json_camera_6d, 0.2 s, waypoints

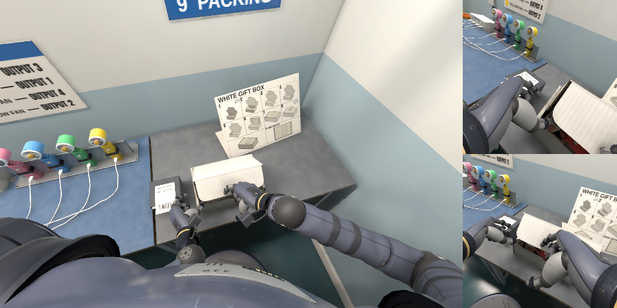R -1 166 595, -43 59 69, -37 -81 46, 53, tips 15 0 124, 15 92 125, 7 43 74, -10 40 66, -22 40 59. L -137 163 648, 30 -31 90, 93 31 -21, 38, tips 14 -10 125, 15 -82 125, 7 -43 69, -10 -41 61, -22 -40 55. Base. Head 9 56. Camera 1550, 0 -56 -83
{"right": {"position": [-0.001, 0.166, 0.595], "rotation": [-0.823, 0.060, -0.565, -0.374, -0.806, 0.458], "gripper": 0.053, "thumb": [0.015, 0.000, 0.124], "index": [0.015, 0.092, 0.125], "middle": [0.007, 0.043, 0.074], "ring": [-0.010, 0.040, 0.066], "little": [-0.022, 0.040, 0.059]}, "left": {"position": [-0.137, 0.163, 0.648], "rotation": [0.212, -0.901, -0.378, 0.929, 0.305, -0.208], "gripper": 0.038, "thumb": [0.014, -0.010, 0.125], "index": [0.015, -0.082, 0.125], "middle": [0.007, -0.043, 0.069], "ring": [-0.010, -0.041, 0.061], "little": [-0.022, -0.040, 0.055]}, "base": [0.000, 0.000, 0.000], "head": [0.158, 0.978]}

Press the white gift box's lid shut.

{"right": {"position": [-0.001, 0.165, 0.596], "rotation": [-0.825, 0.065, -0.561, -0.376, -0.805, 0.459], "gripper": 0.055, "thumb": [0.015, -0.001, 0.124], "index": [0.014, 0.097, 0.124], "middle": [0.007, 0.043, 0.073], "ring": [-0.010, 0.040, 0.065], "little": [-0.022, 0.040, 0.059]}, "left": {"position": [-0.168, 0.159, 0.646], "rotation": [0.210, -0.900, -0.383, 0.932, 0.302, -0.200], "gripper": 0.058, "thumb": [0.015, 0.004, 0.125], "index": [0.015, -0.096, 0.125], "middle": [0.007, -0.044, 0.072], "ring": [-0.010, -0.041, 0.064], "little": [-0.022, -0.040, 0.057]}, "base": [0.000, 0.000, -0.001], "head": [0.155, 0.977]}
